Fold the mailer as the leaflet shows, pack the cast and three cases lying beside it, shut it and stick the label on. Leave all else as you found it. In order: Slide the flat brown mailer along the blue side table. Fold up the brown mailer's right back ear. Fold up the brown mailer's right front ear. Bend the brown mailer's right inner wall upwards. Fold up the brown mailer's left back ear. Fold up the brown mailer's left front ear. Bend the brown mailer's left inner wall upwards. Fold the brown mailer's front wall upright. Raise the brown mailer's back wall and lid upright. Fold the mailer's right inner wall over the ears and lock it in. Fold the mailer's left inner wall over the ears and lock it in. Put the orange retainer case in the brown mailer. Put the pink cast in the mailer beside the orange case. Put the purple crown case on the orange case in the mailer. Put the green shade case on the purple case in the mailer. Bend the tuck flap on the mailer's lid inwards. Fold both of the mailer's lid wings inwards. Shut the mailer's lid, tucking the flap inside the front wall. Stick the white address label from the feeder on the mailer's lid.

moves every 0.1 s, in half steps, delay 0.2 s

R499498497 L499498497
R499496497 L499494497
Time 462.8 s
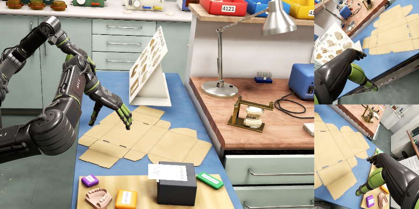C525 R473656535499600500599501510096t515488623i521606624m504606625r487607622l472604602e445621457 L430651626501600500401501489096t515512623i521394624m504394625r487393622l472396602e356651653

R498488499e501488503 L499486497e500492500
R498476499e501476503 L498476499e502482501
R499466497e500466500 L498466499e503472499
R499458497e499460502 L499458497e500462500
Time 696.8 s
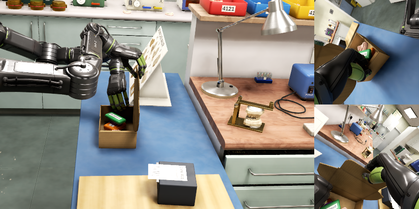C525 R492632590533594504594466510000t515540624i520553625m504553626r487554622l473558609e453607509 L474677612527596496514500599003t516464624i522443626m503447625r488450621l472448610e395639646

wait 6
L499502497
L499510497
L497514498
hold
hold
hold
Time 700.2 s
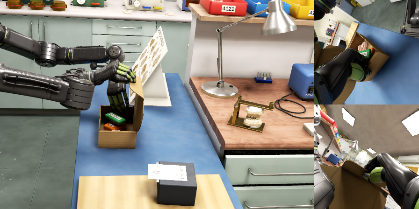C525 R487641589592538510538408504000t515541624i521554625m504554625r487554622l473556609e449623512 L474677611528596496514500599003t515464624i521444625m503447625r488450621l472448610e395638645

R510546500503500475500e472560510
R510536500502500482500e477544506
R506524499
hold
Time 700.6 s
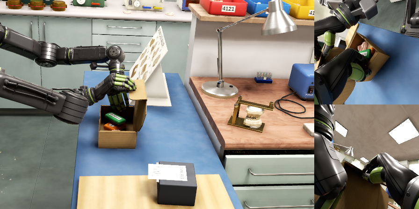C525 R488647589598518511518402502000t515539625i521554625m504554625r487553621l473556609e444634514 L474677611528596496514500599003t515464624i521444625m503447625r488450621l472448610e395638645

hold
hold
R489500498499500512500t501508498i500497499m501496499r500499500e500508490
R481490496496500519500t499500500i500499500m500499500r500499500e499514480
R478484497497500522500t500498500i500502500m500502500r500502500l500502500e497516476
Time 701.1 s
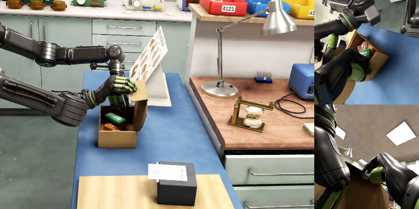C525 R488648589598517510517402502000t515539625i521554625m504555625r487553621l473556609e444635513 L474677611528596496514500599003t515464624i521444625m503447625r488450621l472448610e395639645

R481480496498500520500t500496500i500504500m500505500r500505500l500505500e496516481
R481480496498500520500t500489499i500512500m500510500r500507499l500508500e496514485 L498510499
R482482495498500520500t500484499i500519499m500517499r499519499l500512501e497510491 L497508501
R482482495499500519500t500487500i499518499r500518499l500510501e496508495 L498504499
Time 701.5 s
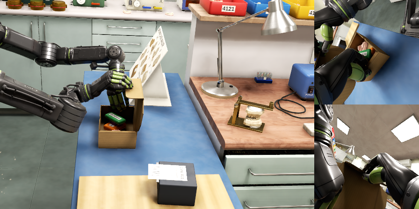C525 R482643589594533510533406504010t514535625i521560625m504560625r487558622l473561609e443638509 L474677611528596496514500599003t515464624i521444625m503447625r488450621l472448610e395639646

R479480495498500518500t501493500i500507500m500507500r501514499l499509500e497508498 L498502499
R472474495498500518500i500499501r501502500e497504501 L498500499
R463468494498500520500m500499501r501497501e492510504
R456462494498500520500r500496501e488516511 Lt501473488i498518492
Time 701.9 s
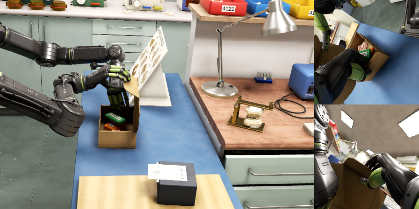C525 R479641589589544510544410505037t515522625i521575625m504573625r487576620l473572609e443639508 L474677611527596496514500599003t515464624i521444625m503447625r488450621l472448610e395638646

R454462493498500520500i500499500l500501500e484518516
R470472494e488514514
R489490495499500504500
Li502516493
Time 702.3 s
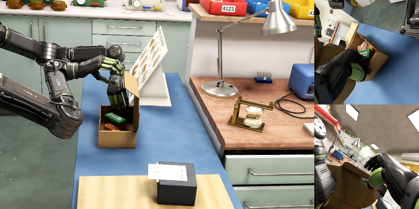C525 R469633588582557509557418506035t515522624i521572626m504572626r487572621l472574609e440642511 L474677612527596496514500599003t515464624i518444625m503447625r488450621l472448610e395638646

R499498497
R499498497t500498500i500502500m500502500r500503500l500503500 Lt501479492i501512495m501507497r500503499
R499500487506502502500 Lt500493498i499504499m501502499r500501500
R497502476512502503500r500502500l500502500 Lt499501500i498499500m500499500r500499500l500499500
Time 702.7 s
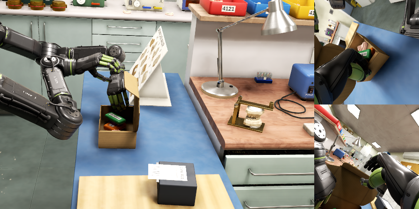C525 R469633587581558509557418506035t515522624i521572626m504572626r487572621l472574609e440642511 L474677612527596496514500599003t515464624i520444625m503447625r488450621l472448610e395638646

R499502470515500506500 Lt500503500i499497500m500497500r500497500l500496500
R500502468515500506500 L497498498t500505500i499495500m499495500r500495500l500494500
R498504464519502508500 L488482499t500516500i500484500m500481500r500477500l500480500
R496506461522502508500e493514464 L480464501t500516500i501485500m500485500l500481500
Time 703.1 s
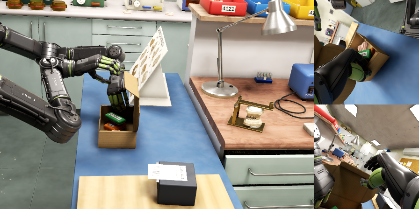C525 R469634583579559513560420499039t515520624i521573626m504574626r487574621l472576609e439645506 L474677612527596496514500599009t515467624i518441625m503445625r487448621l473446610e395639646

R495504458522502508500e493516461 L475454505493494503500t500510500i502490500m501487500r500485500l500488500
R496504461520500506500e484526463 L474454509488486506500i502497500r500495500l500493499
R497504466517500507500e479530471 L481468514482478509500t500499500
R498502472513502506500e477526477 L489478519479474510500i501500500
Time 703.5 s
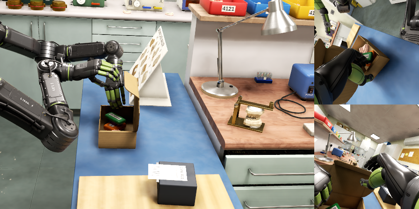C525 R468636575576561523565425486039t515520624i521573626m504574626r487574621l472576609e437650498 L469669613526596493509504599039t515481624i520426626m504427626r487427622l472427610e391638650

R499502477511502505500e478522483 L492488522478474511500
R498504479512500503500e479522481 L492488522478472511500
R497504476512500503500e479522481 L491488520478472511500
R497502476512502503500e479520481 L491488520478472511500
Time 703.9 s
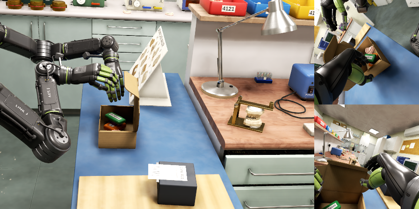C525 R468637570573562528568430478039t515520624i521573626m504574626r487574621l472576609e432655493 L467666617520596482488521597039t515480624i521427626m504426626r487426622l472424609e386639653

R497500476512502503500 L491488520478474511500
R497502476511500505500 L492488522478474511500
R499504477511500505500 L492488522476472510500
R499504477511500505500 L491488520476472510500
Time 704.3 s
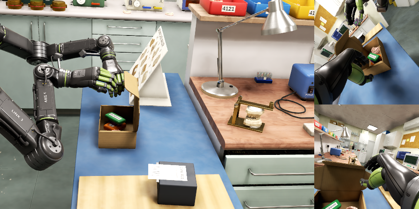C525 R468637566572562532570434473039t515520624i521573626m504574626r487574621l472576609e428658489 L466664621517594471470533589039t515480624i521427626m504426626r487426622l472424609e380641655

R497502476512502503500 L489490519478472511500
R497502476512502503500 L489490519478472511500
R497502476511500505500 L490488522478472511500
R498502474511500505500 L491488520478474511500
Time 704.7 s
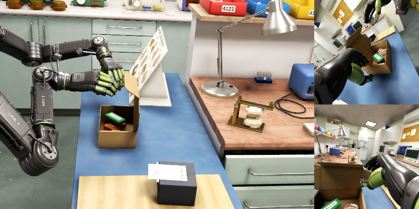C525 R467638561569561538572439466039t515520624i521573626m504574626r487574621l472576609e426660484 L464662626517588457447546571039t515480624i521427626m504426626r487426622l472424609e372644657

R500504476512500503500 L492490519478474511500
R501504477512502503500 L493490517478474511500e466504511
R501504477511502505500 L493488517478472511500
R501504477513500506500e492498473 L496490517478472511500
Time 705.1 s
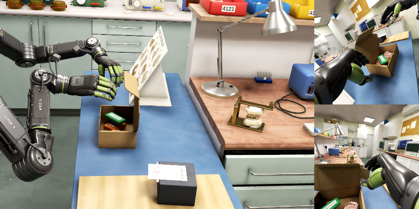C525 R467639557568560542574444462039t515520624i521573626m504574626r487574621l472576609e423661479 L462660630520582447433551554039t515480624i521427626m504426626r487426622l472424609e365646659

R506504477514500505500e492496470 L500490514476472510500
R509508477514502505500e489498470 L504492512476472510500
R510510478515502506500e488500472 L506494509478474511500
R513508477515500506500 L507492507478474511500
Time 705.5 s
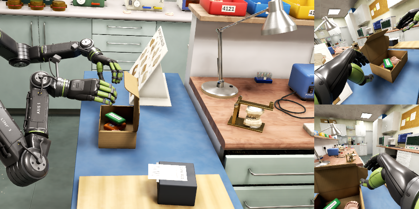C525 R468641553565559548576451456039t515520624i521573626m504574626r487574621l472576609e421661473 L462658633525574438420552529039t515480624i521427626m504426626r487426622l472424609e358647660

R516510477515500506500 L511492505478472511500
R517510478515502506500 L514492505479472510500
R520514478517502507500 L518494502478472511500
R522514479517500507500 L519496501478472511500
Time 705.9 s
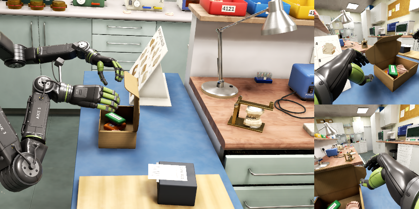C525 R472643549563556554577460451039t515520624i521573626m504574626r487574621l472576609e418660467 L465656635533565432412547503039t515480624i521427626m504426626r487426622l472424609e355648660

R525514478517500507500 L520494499478472511500
R525512478517502507500 L521494498478474511500
R523514477517502507500 L521494498478474511500
R524514480520502506500e492492473 L520494499478472511500
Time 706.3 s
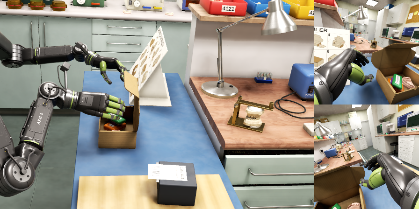C525 R477646545561552560579471446039t515520624i521573626m504574626r487574621l472576609e415660461 L470655636542556429410538478039t515480624i521427626m504426626r487426622l472424609e353647660

R524514480518502505500 L520494499478472511500
R524514480517500507500 L522494500476472510500
R525514478517500507500 L521492498476472510500
R525514478517502507500 L519492496478472511500
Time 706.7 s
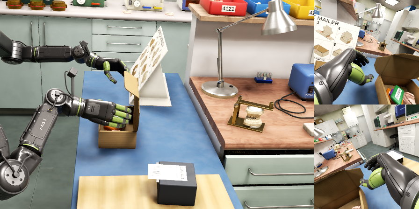C525 R483650541558546567580484442039t515520624i521573626m504574626r487574621l472576609e413658455 L476654636553547429416523452039t515480624i521427626m504426626r487426622l472424609e354643663

R524514480517502507500 L522492496478472511500
R526514484518500505500 L527496496476472510500
R532512500517500504500 L535496488478476507500
R538508519514500500500 L540498474483482503500
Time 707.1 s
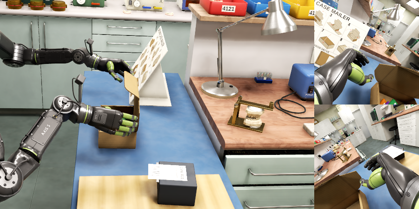C525 R488652538557541572580494440039t515520624i521573626m504574626r487574621l472576609e411657452 L480653636562541433424509435039t515480624i521427626m504426626r487426622l472424609e358652656

R529502539512500496500e515518542 L534498458487490498500
R511502551511500495500e512522550 L521500449490498493500
R499498555509502494500e505524552 L509498445493500493500
R495498550507500493500 L503498449495500494500
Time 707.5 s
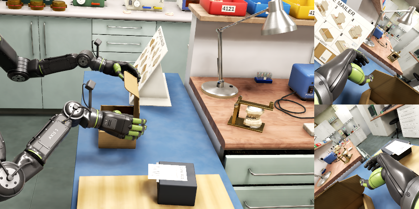C525 R495654543557533576580500440039t515520624i521573626m504574626r487574621l472576609e413661460 L488652629569533435432500427039t515480624i521427626m504426626r487426622l472424609e365660644

R494498530 L500498468496500495500
R496498509 L498498489
hold
L498498499
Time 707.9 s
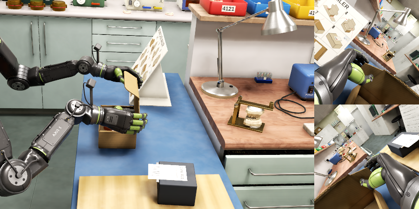C525 R494654552558527577580500440039t515520624i521573626m504574626r487574621l472576609e413664466 L489652621570528434431500427039t515480624i521427626m504426626r487426622l472424609e366664638

hold
R498498499
hold
R498500499
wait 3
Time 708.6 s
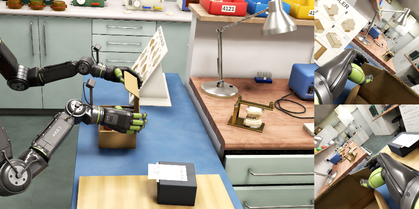C525 R494654552558528577580500440039t515520624i521573626m504574626r487574621l472576609e413664466 L489652621570528434431500427039t515480624i521427626m504426626r487426622l472424609e366664638

Rt500506500i500494500m500494500r500495500l500494500 Lt500495500i500505500m500506500r500505500l500506500
hold
Ri500494500m500494500r500495500 Li500506500m500506500r500505500
Rt500505500i500494500m500494500r500495500l500495500 Lt500497501i500506500m500506500r500505500l500505500
Rt500504500i500494500m500494500r500495500l500495500 Lt500497501i500506500m500506500r500505500l500505500
Rt500504500i500494500m500494500r500495500l500495500 Lt500496500i500506500m500506500r500505500l500505500
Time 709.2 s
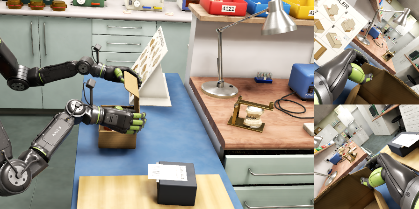C525 R494654552558528577580500440025t515526624i521566626m504567626r487568621l472570609e413664466 L489652621570528434431500427027t515475624i521433626m504433626r487432622l472430609e366664639

Rt500504500i500494500m500494500r500495500l500495500 Lt500494500i500506500m500506500r500506500l500505500
Rt500504500i500494500m500494500r500495500l500495500 Lt500494500i500506500m500506500r500506500l500505500
Rt500505500i500494500m500494500r500495500l500495500 Lt500495500i500506500m500506500r500506500l500505500
Rt500505500i500493500m500494500r500499500l500495500 Lt500499500i500506500m500506500r500501500l500505500
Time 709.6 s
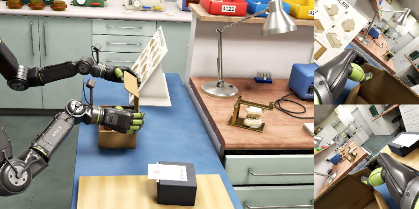C525 R494654552558528577580500440013t515532625i521559626m504559626r487563622l472563609e413664466 L489652621570528434431500427014t515470625i521441626m504441626r487439622l472437609e366664639

Rt499500500i500498500m500494500r500501500l500495500 Li500507499m500506499l500505500
Rt500505498i500496498m500499499r500499500l500491500 Lt500493498i500503499m500501499r501502499l500508500
Rt501512496i499493497m501499498r500498499 L499498497t501485496i500504498m500501499
Rt502518493i499491496m501498497 Lt502479493i500506497m501502498l501504500
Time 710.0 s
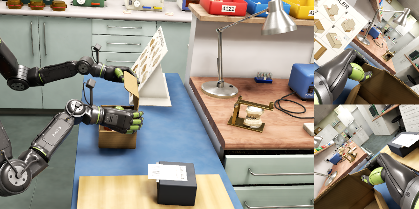C525 R494654552558528577580500440008t515532625i521556626m504553626r487562622l472558609e413664466 L489652621570528434431500427008t515470625i521446626m504447625r487440622l472442609e366664639

Rm501496497r500498499 Lt501486496i500504498m501502499l502501500
Rt501515495m500495498 Lt501488496i500504498m500503498r500502499l502501499
Rt501513496l501499500 L500498500t501488496i499504498m500504498r500503499l502502499
Lt501486495i499505498m500505497
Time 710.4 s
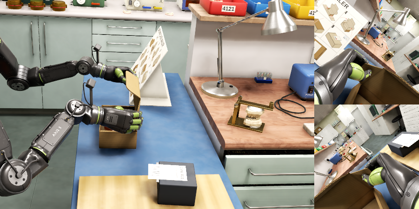C525 R494654552557528577580500440001t515537623i521552624m504554625r487559621l472552609e413664466 L490653621570528434431500427001t515464624i521448624m504446625r488442621l472446609e366664639

Rt501514496m500495498l501498500 Ll502501500
Lt501485495
L500498500l503501499
hold
hold
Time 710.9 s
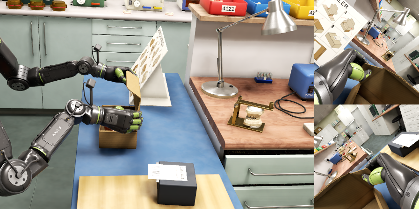C525 R494654552557528577580500440000t515537624i521552624m504553625r487559621l472550610e413664466 L490653621570528434431500427001t515463624i520448624m504447624r488443621l472446609e366664639

L499498497
Lt501486495l503500500
hold
R501500498
L501498498
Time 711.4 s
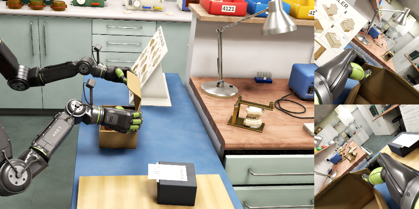C525 R494654552558528577580500440000t515538624i521552624m504553625r487559621l472550610e413664466 L490653620570528434431500427001t515463624i520448624m504447625r488443621l472446609e367664638

R492500502503506499500 L495498494498494499500
R479504505504516498500 L480500486496484495500
R468506512506524495500 L469502481495476494500
R463506516507528493500t501514495i500494498l503498499 L468502476493474493500m500506497r500503499e474548400
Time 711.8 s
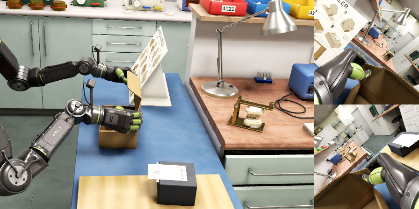C525 R494654552560527575578500438000t515538624i521552624m504554625r487559621l472551610e411666469 L489653620572527436433500425001t515463624i520448624m504447625r488443621l472446609e365667633

R465506522508528496500 L473502469493472493500e479540396
R472504530508530496500 L479502464494470491500t501489496m501507497l503501499e483532391
R476502535507528493500t500511496i499493498m501493497r500499500 L483500461494472491500i500506498e487522392
R478502539507524493500 L487500459496476492500t501491497i500507498m501508497l503498500e489512400
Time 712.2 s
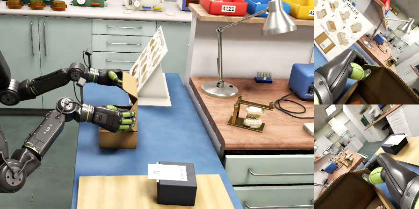C525 R487655554575521562564500423000t516540623i521553625m504555626r487559621l471550609e404673483 L483653617585521451450501414000t515460623i520447624m503446625r488444621l472447609e360675613

R478502539506518495500i499491497m501492496 L488500460497480493500t501490496m500506497l499497501e490506416
R481502538503516495500i499490496 L489500459497484493500e491502428
R487502530502510497500i499491496m500494497l499502501 L490500464496490495500t500489496e492500448
R492500522t500512495 Le495500475
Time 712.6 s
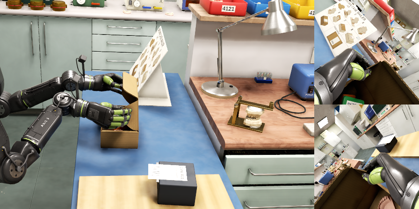C525 R484656560586516549550500413000t516539624i521554626m504554625r487558621l474548609e401674496 L481654611593516466466501406000t516461623i521446625m504447624r488446620l474445609e358677595

R495500514501498498500 L500498483498502499500
hold
Lt500490497m501511495l500501500
R497500512502494501500 L502498487
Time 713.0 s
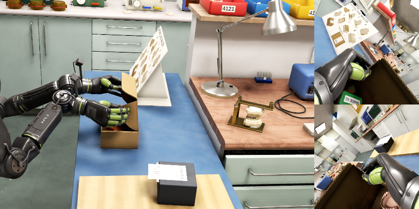C525 R483656562589514544545499410002t516539623i520555626m504555625r487558621l472550610e400674499 L480654609595514471471500404002t516461623i521443626m504443626r488446620l472444609e357677591

hold
Rt500511496m500493498
hold
R499502509 L506500485e502500511
R502504508502496501500m501492496 L509502484499504497500t499491497i499512496l500501500e503500514
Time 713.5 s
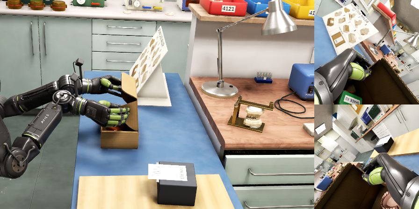C525 R483656562589514544545500411002t515539623i520556626m503556626r487558621l472550610e400674499 L480654609595514471471500404003t516461623i521443626m504443626r488446620l472445609e357677591

R499506509501498498500 L506504485e500502514
R494510508 L499508484e494502515
R485516507 L490514483e484504520
R477520506 L482518483e475504526
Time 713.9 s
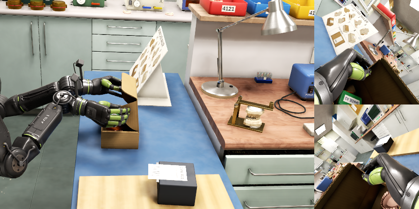C525 R482656561589512543544499410002t516539623i520556626m504556626r487558621l472550610e400674499 L480654609595513471471501404003t516461623i521443626m504443626r488446620l472446609e357677593

R475524505501496503500 L479524485e471504531
R478526504 L480526486e472502534
R479528502 L482528490e473502535
R478528500 L484528491e475500536
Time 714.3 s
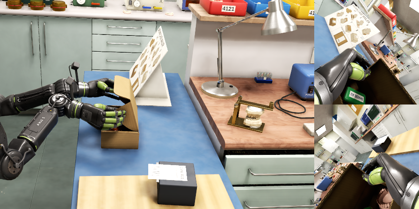C525 R478660561589512544544500410002t515539623i521556626m504556625r487558621l472550610e397675498 L476658608595512471471501404003t514461623i521443626m504444626r488446620l472446609e351678598

R481528496 L483528496t503491497i499513495m501511494l500501500e476500539
R483526493 L484524499e480498537
R489518495 L492516497e489498526
L497506493
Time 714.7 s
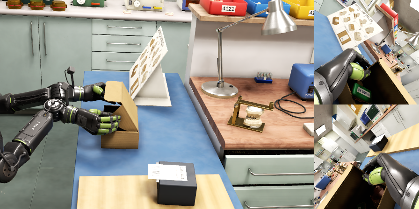C525 R474665559589512544545500410000t515539623i521554625m504555625r487558621l473550609e393676495 L472663609595513471470501405001t514462623i520445626m505446625r488446620l472447609e346678604

hold
hold
R499502502t501505498i500495498m500496498 Lt504484494i500513494m500511494l499501500
R502498501t501500500i500500501m500499500l499500500 L500500493t504483493i500514494
R503496499t500498500i500502500m500502500r500502500l500502500 Lt504482493i499514494
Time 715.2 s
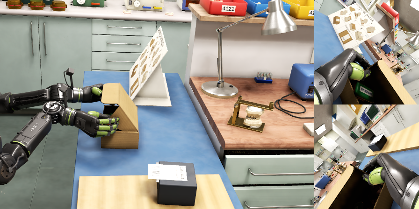C525 R474665559589512544545500411000t515539623i521554625m504554625r487558621l474550609e393676494 L472663609595513471470501405001t514462623i521446625m505446624r488446620l473447609e346678606

R504494498t500496500i500504500m500505500r500505500l500504500 Lt503483494l500501500
R506492499t500489500i500512499m500513500r500510500l500512500 Lt503484494
R506492499501500498500t500487500i500517499m500513499r500511501l499520500
R504492498t500490501i500516499m500512500r500507501l499516500
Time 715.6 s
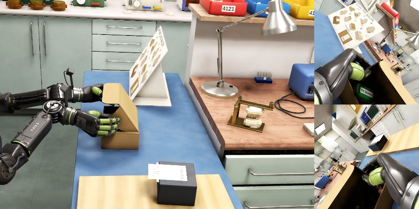C525 R475664559588513545545500411012t515534623i521560626m504560625r487563621l474555609e394676494 L472663609595513470470500405000t515461623i521446625m505446624r488446620l473449609e346678606

R499492497i500507500m500505500l500510500
R482492495i500499501r500501500l500504500
R463496494500498500500t500499500m500499500e483504486
R452496492i500497500e479504481
